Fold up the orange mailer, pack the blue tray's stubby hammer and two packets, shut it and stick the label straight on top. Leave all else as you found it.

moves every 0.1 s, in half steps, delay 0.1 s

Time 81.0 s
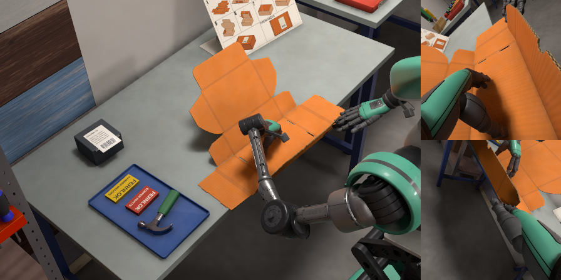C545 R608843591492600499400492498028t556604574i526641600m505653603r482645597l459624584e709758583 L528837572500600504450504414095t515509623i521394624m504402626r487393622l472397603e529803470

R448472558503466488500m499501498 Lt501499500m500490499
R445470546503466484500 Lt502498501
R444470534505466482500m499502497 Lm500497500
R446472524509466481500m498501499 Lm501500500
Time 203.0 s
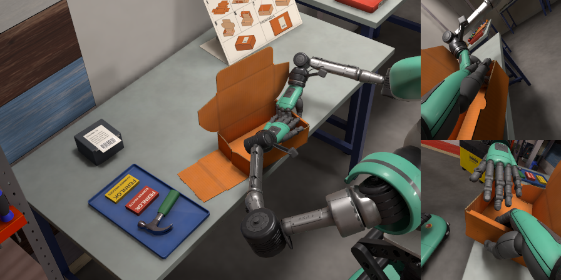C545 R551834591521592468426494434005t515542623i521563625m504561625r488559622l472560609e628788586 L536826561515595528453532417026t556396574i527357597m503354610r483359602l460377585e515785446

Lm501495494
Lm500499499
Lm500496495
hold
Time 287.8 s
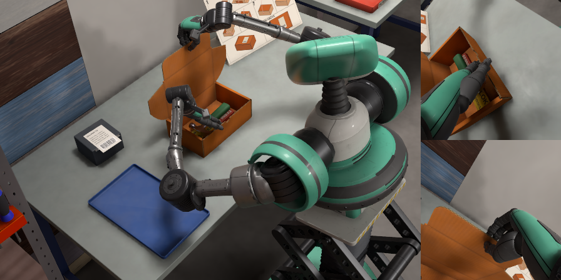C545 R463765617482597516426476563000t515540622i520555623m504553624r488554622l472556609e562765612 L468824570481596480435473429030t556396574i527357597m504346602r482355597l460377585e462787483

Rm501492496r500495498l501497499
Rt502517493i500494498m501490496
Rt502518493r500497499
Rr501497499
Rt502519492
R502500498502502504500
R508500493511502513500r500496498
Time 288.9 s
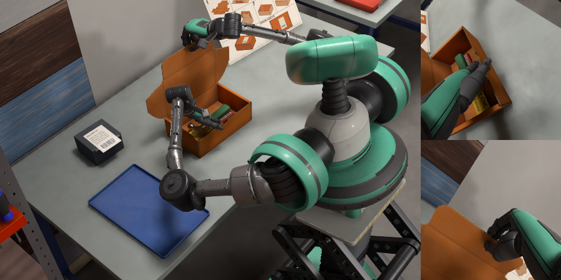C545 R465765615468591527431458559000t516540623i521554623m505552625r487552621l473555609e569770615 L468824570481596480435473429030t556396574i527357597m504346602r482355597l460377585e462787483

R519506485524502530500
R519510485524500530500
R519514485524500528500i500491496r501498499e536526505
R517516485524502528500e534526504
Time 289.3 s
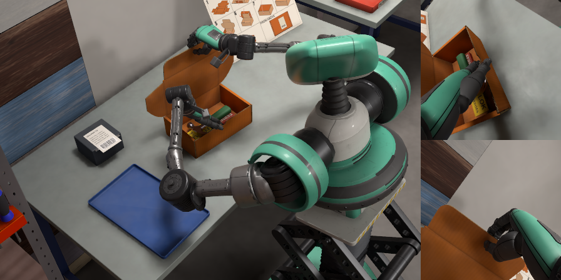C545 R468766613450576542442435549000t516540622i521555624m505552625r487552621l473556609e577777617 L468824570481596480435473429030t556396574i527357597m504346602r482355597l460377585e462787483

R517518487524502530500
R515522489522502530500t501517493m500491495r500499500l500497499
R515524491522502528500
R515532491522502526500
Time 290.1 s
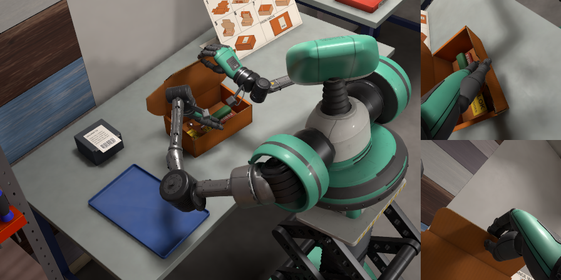C545 R475772606428533561474406521000t516542622i522556624m504553625r488554622l473556609e589790615 L468824570481596480435473429030t556396574i526357597m504346602r482355597l460377585e462787483

hold
Rt501516493i499492496m501489494r501496499l500501500
Li502500501
R496514506500504500500t501514494i499493497m501491495r501497499
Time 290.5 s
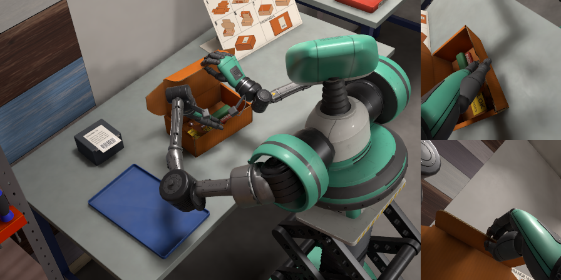C545 R476776605426526562480404517000t515540623i521554623m503552625r488553622l473554608e590792614 L468824570481596480435473429030t556396574i526356596m504346602r482355597l460377585e462787483

R496536502502516504500t501510496i499496498m502492496l499501501 Li503501501
R496556500507526508500t500508498i500497499m502493497 Li503502503
R488566505509522511500t500506498i500498499r500498499 Li502504504
R481564515513512513500t500506498i500500501l500499500 Li502504504
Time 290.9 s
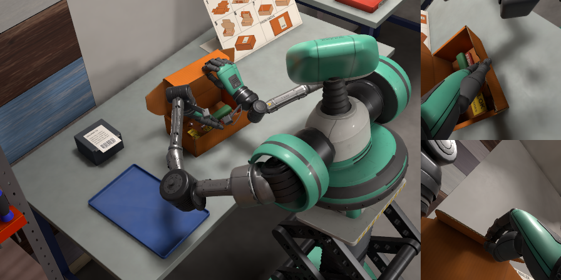C545 R476783605433520571486402514000t515538623i521553623m505553625r488553622l472556609e587796611 L468823570481596480435473429030t556396574i527357598m504346602r482355597l460377585e462787484

R474558528513504513500t501507498i500502501m500493497e479512485 Li502502501
R470550532511500509500t501507498m500492496r500499500 Li502499498
R478534524506500504500t502509497i500501500m500493497r500498499 Li502497497
R489520511500500500500m500491497 Li502497497
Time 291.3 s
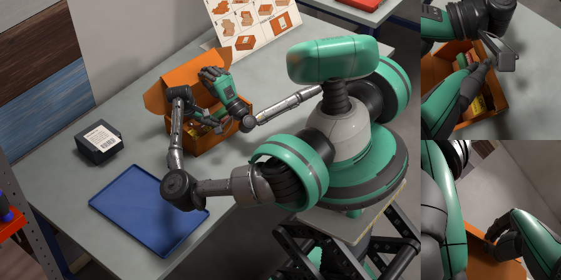C545 R472791609433506574496400504008t514535625i521555624m504559627r487555623l473555609e582800608 L468824570481596480435472429029t556396574i527359599m504346602r482355597l460377585e462787483

Li502497497
R500506500494500496500 Li501498497
R508492493485502489500t501508497
R515476485477502482500 Li501498497
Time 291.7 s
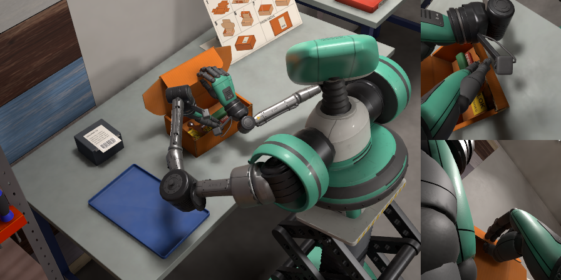C545 R472791609433506574495400504008t515536624i521556624m504560628r487555623l473555609e581800607 L468824570481596480435472429030t556396574i527356596m504346602r482355597l460377585e462787483

R519466483474500478500m500490496 Li501500499
R517462485474500478500
R510462493474500478500e499482510 Li500501501
R502464500474500476500t501505499m501493497e491478511 Li500499499
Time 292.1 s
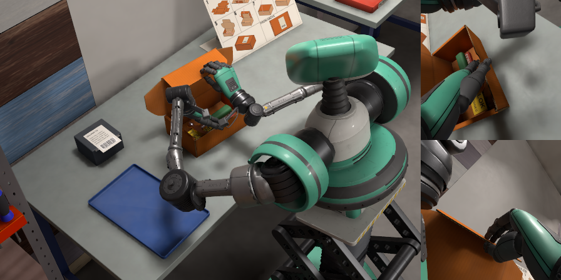C545 R475785605436528572481404521004t515538623i521556624m504557627r487554622l473555609e584799609 L468824570481596480435472429030t556396574i528356595m504346602r482355597l460377585e462787483

R500462500474500476500e485480509
R502466500476500480500e482484505 Li500500501
R502480498t501505499m500495498
R500492500496500496500t501506498 Li500501502
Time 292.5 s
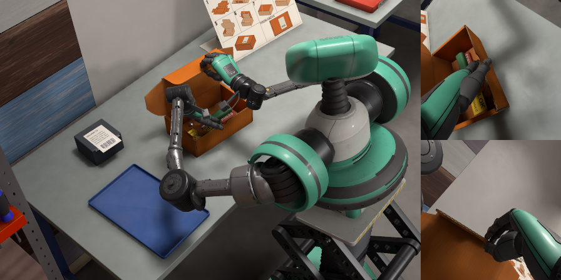C545 R475778605442549565467413537002t515538623i521555624m504555627r487554622l473555609e582795611 L468824570481596480435472429031t556396574i527355595m504346602r482355597l460377585e462787483

Li500502502
Rm500495498
Rt500504499 Li501502502
Rt500502500m500498499r500499500 Li501500500
Rt500499500m500501500r500501500
Rt500499500i500501500l500501500
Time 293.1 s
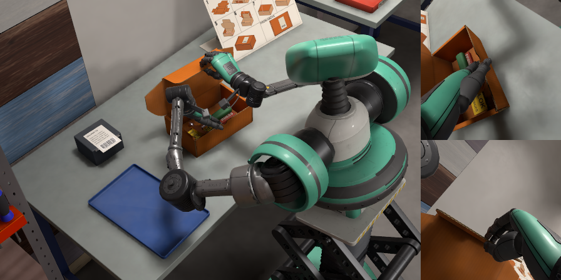C545 R475778605442550565467413537003t515538624i521555624m504556627r487554622l473555609e581794611 L468824570481596480435473429030t556396574i527356597m504346602r482355597l460377585e462787483

Rt500498500i500503500m500502500r500502500l500503500
Rt500498500i500504500m500502500r500503500l500504500
Rt500495500i500506500m500505499r500505500l500506500
Rt500489500i500512501m501511499r500510499l500510500
Rm501514498
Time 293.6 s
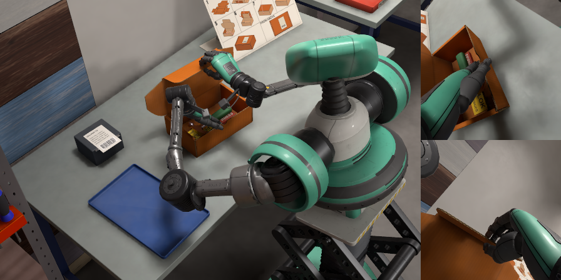C545 R475778605442550565467413537011t515534623i521561624m504560626r487558622l473560609e581794611 L468824570481596480435473429030t556396574i527356597m504346602r482355597l460377585e462787483

Rt500492501i500506501m500509499r500510500l500509500
Rm500503500l500507500
Li500501500
Rm500499500
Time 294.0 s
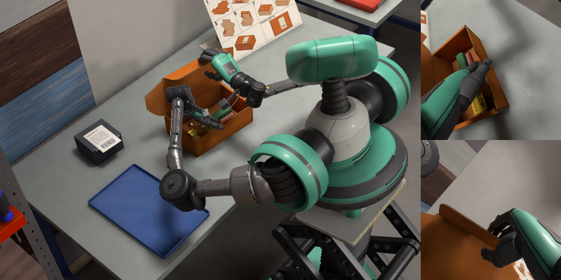C545 R475778605442550565467413537030t515525624i521569625m504570626r487569622l473571609e581794611 L468824570481596480435473429030t556396574i527356597m504346602r482355597l460377585e462787483

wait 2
Ri500501500 Li501499499
hold
R502498498t500498500i500502500m500501500r500502500l500501500 L500496500
R519480483491500493500t500493500i500507500m500507500r500507500l500507500 L486468505500510500500
R539460463483500485500t500490500i500510500m500510500r500510500l500509500 L467434510500520500500
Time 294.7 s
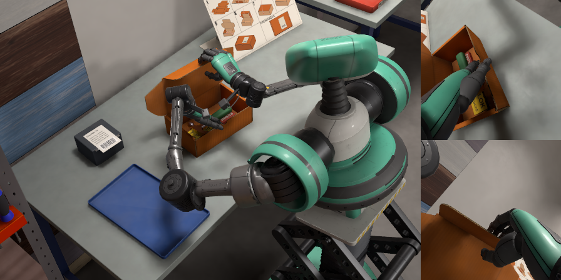C545 R476778605443551564466414538032t515524624i521570625m504570625r487571622l473573609e581794611 L467823570481596480435472430030t556396574i527357597m504346602r482355597l460377585e462787483

R557464478481490481500 L454430495504514496500
R565486511484480479500e574474531 L448452470510496493500i499500500
R569504541487474481500e625462539 L446472448513482489500
R570510555489470483500 L445482438515474487500
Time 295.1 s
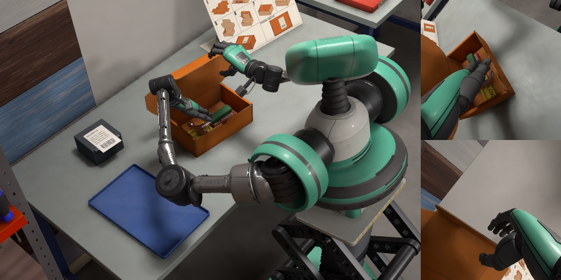C545 R488773603445566552451425544050t514515624i521579625m504579625r487580622l473581609e587791614 L458811567484598486431478431030t556396574i527357596m504346602r482355597l460377585e460782484

R570514557489468483500 L445486436515472487500e491502410
R570516555489468483500 L447488438515472487500
R558514548483474487500 L456486451511472485500
R543510539479482491500 L469488466507472481500
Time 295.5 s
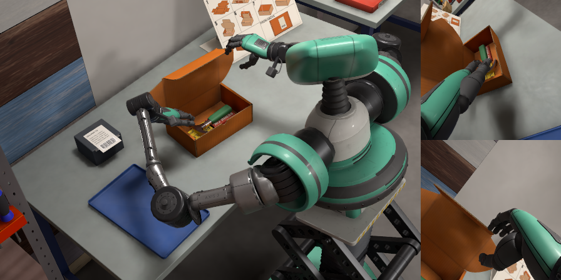C545 R503776614444576533434435537050t515514624i521580625m504580625r487580622l473581609e621778618 L447808555496600495445493417030t556396574i526357596m504346602r482355597l460377585e458783466

R530510530476490496500 L479488481502474478500
R522510524472494498500 L481490491500474476500
R516508521470496500500 L486488497500474474500
R513508517472498500500 L490488501500474474500
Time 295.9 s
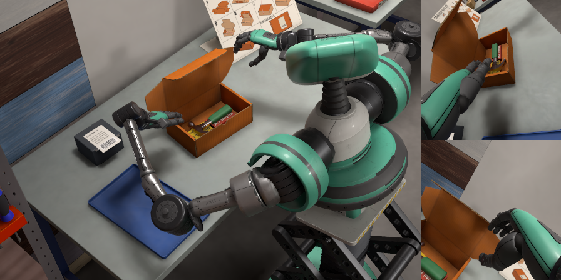C545 R509778619444582514429444544050t515514624i521580625m504580625r487580622l473581609e636765614 L443805551513599498461503408030t556396574i526357596m504346602r482355597l460377585e459783460

R511508515472500500500 L492486503498474474500
R511508513470500502500 L494488504498474474500
R509506513468502502500 L494488506498474472500
R507506512470502502500 L496488506498474472500
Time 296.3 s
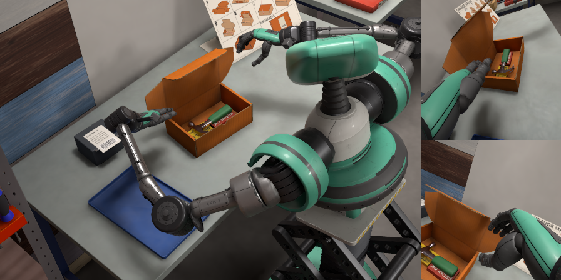C545 R511780621443582496430454554050t515514624i521580625m504580625r487580622l473581609e640761611 L442802552532595501481508402030t556396574i526357596m504346602r482355597l460377585e459784459

R507508512470502502500 L497488508498474472500
R507510512468504502500 L497488508498476472500
R505508510468504502500 L499488508498476472500
R505508510470504502500 L499488508496474472500
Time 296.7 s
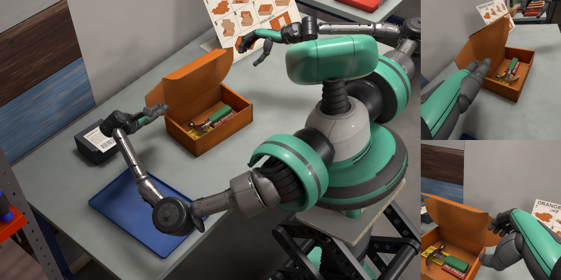C545 R512782623441578479432466565050t515514624i521580625m504580625r487580622l473581609e642759610 L442799554551586508501508400030t556396574i526357596m504346602r482355597l460377585e459785459

R505508510470504502500 L499488508496474472500
R505508508468504502500 L499490508498476472500
R505508508468504502500 L499490510498476470500e503502488
R505508508468502504500 L499488508498474470500
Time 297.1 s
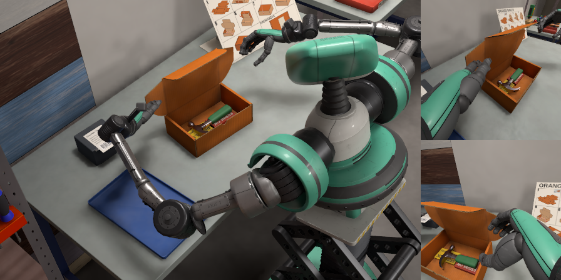C545 R513783625439570464435481573050t515514624i521580625m504580625r487580622l473581609e642759610 L442797556565574516520504402030t556396574i526357596m504346602r482355597l460377585e460786458

R507508510468502504500 L499488508498474472500
R507508508470504502500 L501488508498474472500
R505508508470504502500 L503488508498474472500
R505510508468504502500 L501490508498476472500
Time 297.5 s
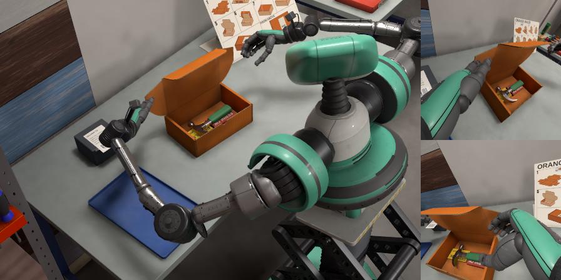C545 R514784626436559451437496578050t515514624i521580625m504580625r487580622l473581609e643759610 L442794559575559529539495408030t556396574i526357596m504346602r482355597l460377585e461787455

R505510508468504502500 L501490508498476472500
R505510508468504502500 L501490508498474470500
R505508508468502502500 L503490508496474470500
R505508508470502504500 L501488508498476472500
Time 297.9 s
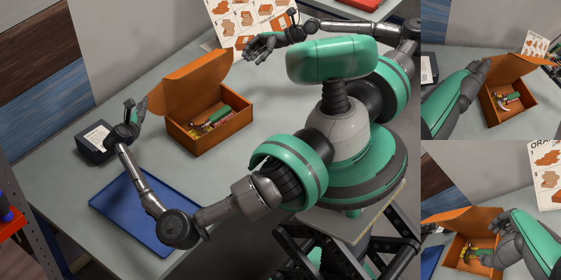C545 R515786627433544440439514578050t515514624i521580625m504580625r487580622l473581609e642759610 L443791561580543542553484417030t556396574i526357596m504346602r482355597l460377585e462788452

R503508510470504504500 L501488510498476472500
R503510512470504502500 L499490512498476472500
R499508516472504502500 L495492512498478474500
R493508521474502502500 L487492517498480478500
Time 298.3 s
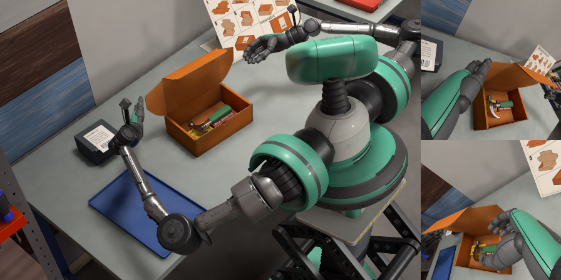C545 R515787630431529434440529575050t515514624i521580625m504580625r487580622l473581609e642761610 L442788564579527555562470427030t556396574i526357596m504346602r482355597l460377585e463788448

R481506541482502501500 L466494531497484484500
R466504563490502501500e450548524 L445496546497492490500
R470502552 L455498539
R484500523 L479500518500498500500
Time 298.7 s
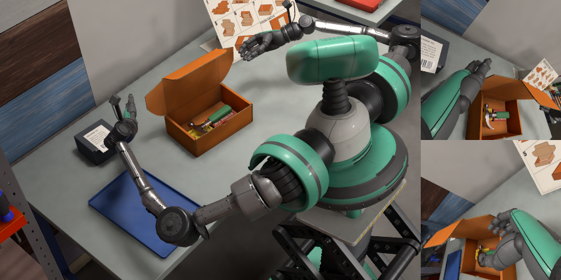C545 R511788639430520432441537572050t515514624i521580625m504580625r487580622l473581609e635768614 L434787571576520562564462433030t556396574i526357596m504346602r482355597l460377585e462788454

hold
hold
R502498498500500500500
L500502502
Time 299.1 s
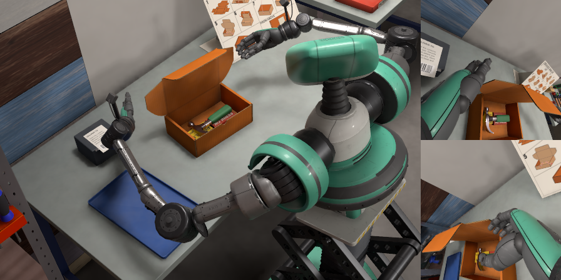C545 R510788640429520432441537572050t515514624i521580625m504580625r487580622l473581609e633770615 L433787572575520562565463434030t556396574i526357596m504346602r482355597l460377585e461788457

hold
L500502502
R502498498
hold
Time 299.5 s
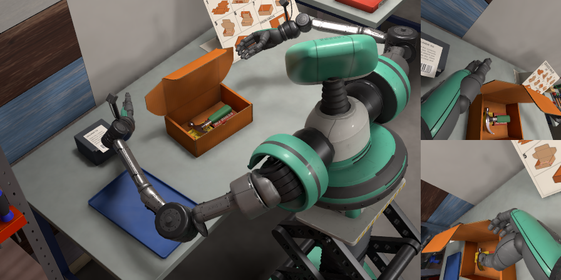C545 R510788641430520432441537572050t515514624i521580625m504580625r487580622l473581609e633770615 L433787572575520562565463434030t556396574i526357596m504346602r482355597l460377585e461788458

hold
R500500500
Rt510505501i501507500m500502501
Rt538524495i502520498m500516503r500509501l499503500
Rt553547481i504544488m500545497r499524500l496512497
Rt544564463i504549479m500562482r496551486l492524491 L500500500
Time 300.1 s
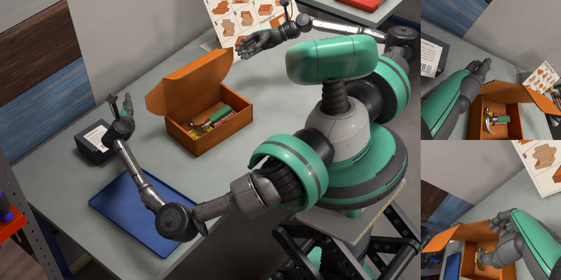C545 R510788640430520432441537572051t527520625i522587625m504584627r487582622l473582609e633770615 L433787572575520562565463434030t556396574i526357596m504346602r482355597l460377585e461788458

Rt508568454i504539479m500549480r496552478l490531483
Rt489548465i502519486m500531480r496539476l492526483
Rt484526480i501509492m500513489r499515489l495516487
Rt494508493i500505494m500507493r499506494l498508493
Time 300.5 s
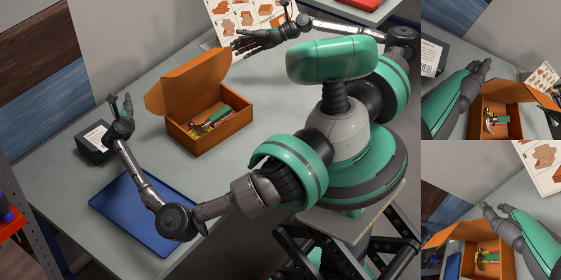C545 R510788640430520432441537572033t565595580i526638603m504647609r483639604l463613595e633770615 L433787572575520562565463434030t556396574i526357596m504346602r482355597l460377585e461788458

R498500498t496503499i500504495m500501498r500502498l498505494 L502498502
R473500492500502500500m500499500 L512498531500502500500
R442498480t497501502 L527500568e496498550
R450498472500502500500t498500501m500504495l500501499 L536502560500502500500e497498536
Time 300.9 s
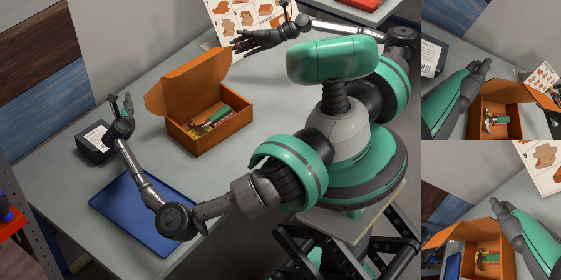C545 R508788640429520432441537572028t557604574i526643597m504650607r482644598l460622586e631771615 L434787575576520562565463433030t556396574i526357596m504346602r482355597l460377585e461789460

R482500467 L538500521500502500500
R513500459t496502500 L537498483
R529496456500502500500t495502500 L538496465
R529498456500504500500t499501500m500499500 L538498465500496500500
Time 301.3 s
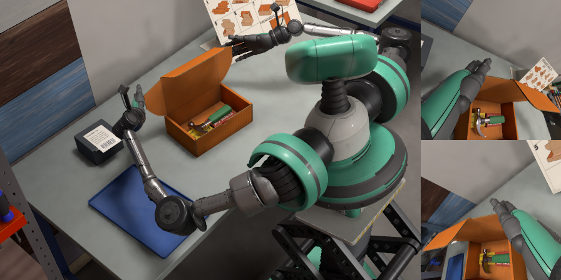C545 R502788633429520433442537572028t555604575i526643597m504650606r482645598l460623585e630772616 L442787581577520561564463432030t556396574i526357596m504346602r482355597l460377585e461789462

R523500458500508500500m501503496 L538498471500492500500
R513502457500512500500m501503495 L541498481500488500500
R503500456500516500500t499501500m501505493 L543498491502486500500m500503503
R498498466t501500500m500503494 L534498498502490500500m501503503r501502502
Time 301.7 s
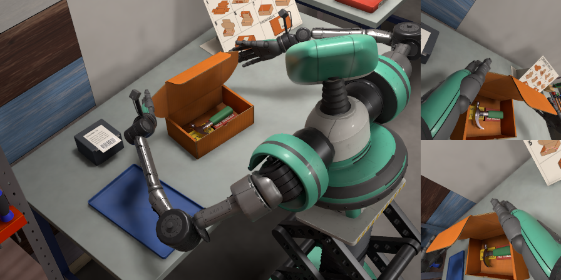C545 R507788625425520438447537576028t554604575i526643597m504651605r482645598l460623585e638765613 L449787575573521565568463437030t556396574i526357596m504346602r482354596l460377585e462788450

Rm500498501 Lm501502502r501503503
Rt499500500m500499500 Lm501499498r501503504
Rt502499500m500501499 Lm501499498
Rt501500500m500501499
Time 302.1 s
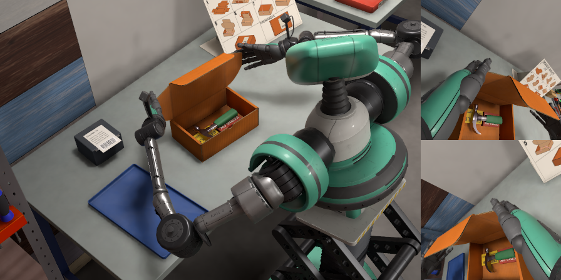C545 R507788621421521442451537579028t554604575i526643597m504652603r482648594l460623585e639763612 L453787575569521570571463441029t556396574i526357596m504347603r482354595l460377585e463787446

R496500494498500500500r501496505 L506500502500502498500r502504505
R495502490493508492500 L510502505494494494500r502505506
R493504488489516485500t501500500r501495506 L517502509483484489500r502505507
R493506486486522479500t501500500r500494507 L521504509477478488500m500500501r501505507
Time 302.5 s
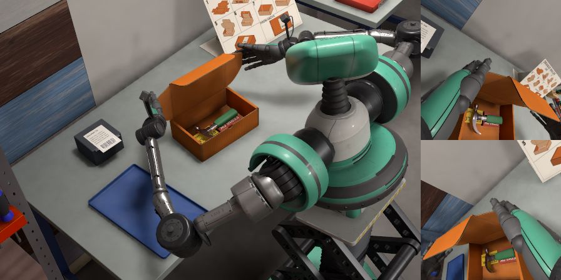C545 R507788621420522444454539580029t556604575i526643597m504653602r483648594l460623585e639763612 L453788575567522571572461443030t556396574i526357596m505347601r483353594l460377585e463786446

R493506484484524479500r499494507 L523504508477478488500r500506507e489476509
R493502480483520481500t498501500 L527502508479482485500r498507508
R494496472483514481500t501500500r497495505 L533496508479488485500r498507508
R494494466485508485500t499500500 L538492505483494487500r497505505
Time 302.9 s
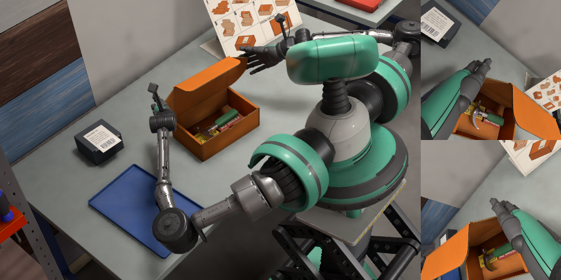C545 R506789618416529454474552581030t556604574i526643597m504653602r485645597l460623585e637764613 L457788576557529577577448463030t556396574i526357596m505346602r485355597l460377585e461781447

R491492463489504491500t501500500r497496504 L540492505489498491500r498505505
R491494461494500494500t499500500r497498503 L540492503r499503502
R491494461 L540492503r500502502
R494494472 L528494502500502498500r500501501
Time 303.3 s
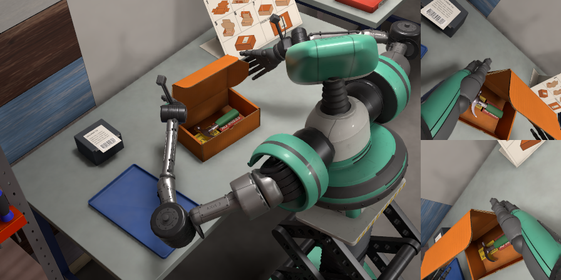C545 R505788611416533456482559578030t556604574i526643597m504653602r482643599l460623585e634766615 L464787576556532576575441470030t556396574i526357596m505347602r481358600l460377585e460780450

hold
R498500496r500498502 Lr501502502
hold
Rr501498502 Lr501501501
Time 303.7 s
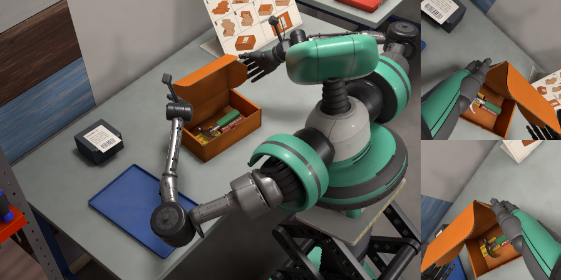C545 R504787607417533455482560578030t555604574i526643597m504653602r481643599l460623585e632767615 L468786576557532576574440470030t556396574i526357596m505347602r481356598l460377585e460781450

R500500496 L506500500r502501501
R503500484r501499501 L518500499500502500500
R506500471500500502500 L528500496502504500500
R506498470502496506500r500499501 L530500496506508504500
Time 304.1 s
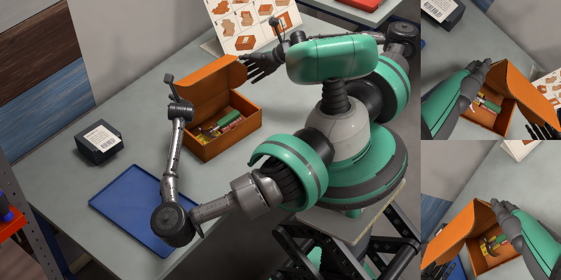C545 R504788605417533455482560578030t555604574i526643597m504653602r482644598l460623585e632767615 L470787576557533575574440470030t556396574i526357596m505347602r482355597l460377585e460781450

R506498471507490512500 L526498494510512505500
R507500479509482515500 L518500493515518507500
R509502485509476517500m500499501r501498502 L511500489519524507500i500501501m500499499r501503503
R511500489509472517500 L509500487521528507500i501501502r501502503
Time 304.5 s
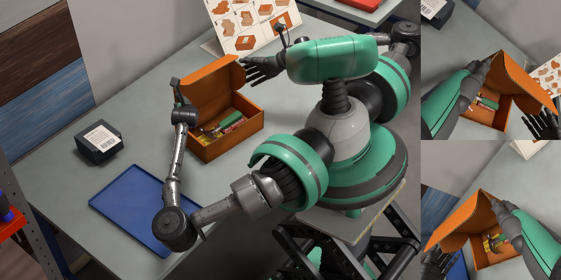C545 R506788600418529450470553579031t555604574i526645595m504654601r482644599l460623585e636765614 L475787575563529572573446458031t556396574i526356595m504346601r482356598l460377585e461781447

R511500489509470517500i501498502r501501499 L507498487521530507500i501501502m501500500r500500501
R507498491509470517500i502498503m502498502r500502498 L505498490519528507500i502503504m501501500r499498499
R504498494507474516500m503498503 L506500494516524505500i502503504m502501501r499498498
R502498496i503498503 L504500498510516503500i503504505m502502502
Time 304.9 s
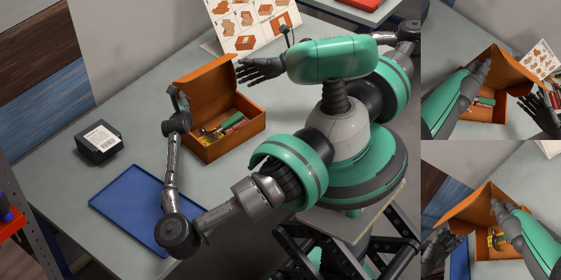C545 R508787598427523436449544574031t555604574i525646594m503654601r483644598l460623585e640762611 L476787572575523562565456438032t556396574i525354593m503344599r482356599l460377585e462783443

R500500498502494504500i503497504 Li503504506m503503504r500498497
Lm503505505
Ri502497504m503498502 Li503504505
Ri501496504 Li503503503m502504504r500499498
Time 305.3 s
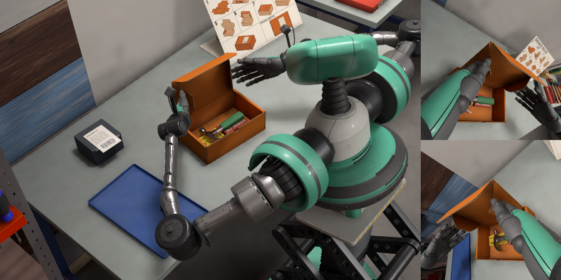C545 R508787598428522434446541573030t555604574i527644596m504654602r483645598l460623585e641762611 L476786571577522559563458434031t556396574i526355596m504346601r482356599l460377585e463784443

Ri501496504m503499502 Li502503503r500499498
Ri500496504 Lr500498497
Ri501499501 Li502503503m501502503r500498497
R496500498i501500500 L500500502500500500500 B499501498
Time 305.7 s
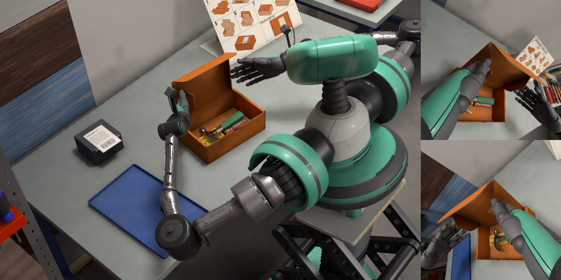C545 R508787598428522434446541573029t555604574i527642599m505653603r483645598l460623585e641762611 L476786571577522559563459434029t556396574i527357597m505347602r483357601l460377585e463784443

R490500501500496500500i501500499 L496502502i501503503 B497503495
R484500503i500500499m500495505 L492502501500498500500 B495504492
R480500503500494500500m500499500 L490500501500498500500i500502502m500502502 B493505489
R476500504500492500500i499501499m500497503 L486500501500496500500i500501501m500501501 B492507486
